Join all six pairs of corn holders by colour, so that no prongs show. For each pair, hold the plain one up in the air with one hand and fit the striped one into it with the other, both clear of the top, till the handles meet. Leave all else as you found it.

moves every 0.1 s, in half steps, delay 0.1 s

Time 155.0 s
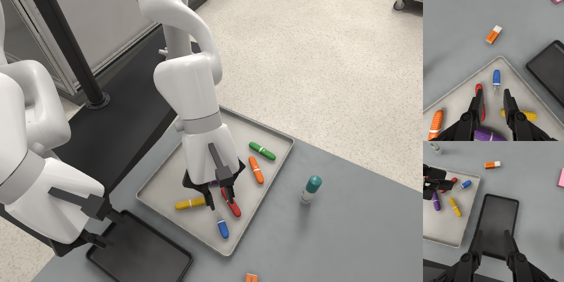C554 R454619288550585484468500405034e370569390 L502637307518580443405499469034e463558434

hold
hold
L500498500
hold
hold
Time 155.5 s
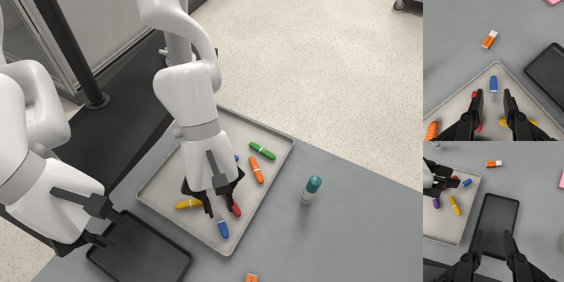C554 R454619288550585484470500405034e370568390 L501638305518579441404500471034e463559433

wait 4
L503506494
L504514487
L509530477
L510538470
L512540469
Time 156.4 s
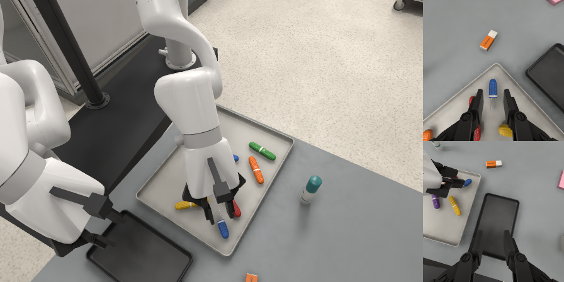C554 R454619288550585484470500405034e370568390 L503643301518579441404500471034e464564428

L509532475500500500466
L503520483
hold
L501502499
hold
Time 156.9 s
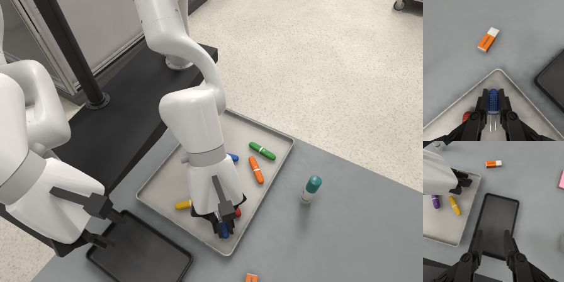C554 R454619288550585484470500405034e370568390 L504647297518579441404500471017e465568424

hold
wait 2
R504502504 L500492503
R508504511 L500482508499498501500
R515508521 L503466523499498504500
R525508531 L508460540501496510500
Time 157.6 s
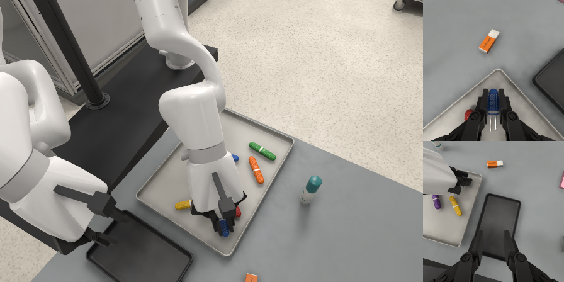C554 R456620290550585484470500405034e369569390 L504644299517579441405499470017e465565427

R536512543 L518450561503494517500
R546514553e480516503 L526446578503492523500
R553520563e480514503 L532446592504492527500
R559522571 L535450598505492531500
R560524575 L536452599504492533500
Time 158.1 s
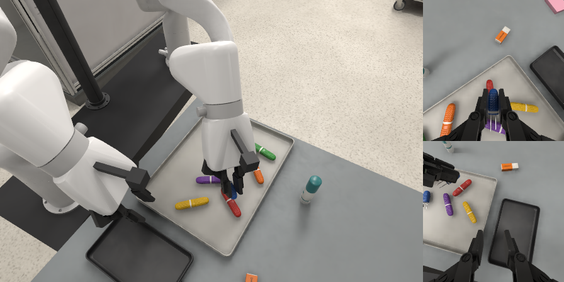C554 R468624303550585484469500405034e365572390 L511631319506582443409482464017e471551444

R565522577 L538452601505490534500
R565520577e501490493 L538456598505490534500
R565522577e513488496 L533458594507490535500
R563522575 L532464589507490538500
R563522575 L529466581507490538500
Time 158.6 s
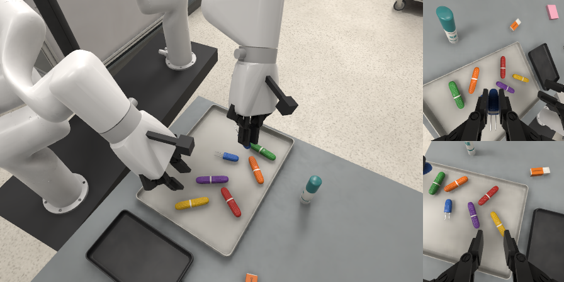C554 R484630323549585484469500405034e366569388 L520620343487583446421458454017e474544462

R563522575e531484500 L528472577508490540500
R563522575e537488506 L525472574508488540500
R559520568e538492507 L525474574508488540500
R551516560 L525474571508490540500
R541514547 L521478561508492534500
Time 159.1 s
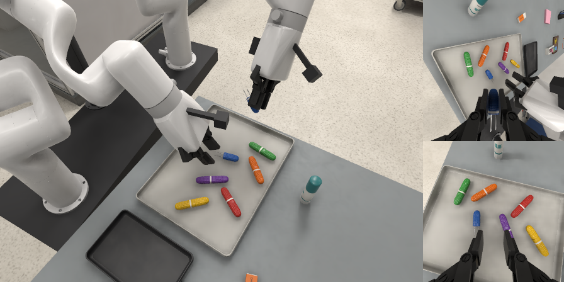C554 R499635340549585484469500405034e375566389 L526614361465579449444439444017e476542468

R532510538 L517482548505492528500
R521508527 L511488534504494521500
R513504516 L510492521503498514500
R506502506 L504496510503500506500
hold
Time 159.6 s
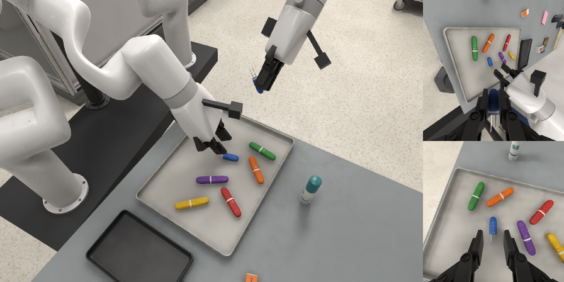C554 R505637347550585484470500405034e379565390 L529610369455574450456433440017e478542468

hold
hold
hold
R506508497
R510516496
R518530493
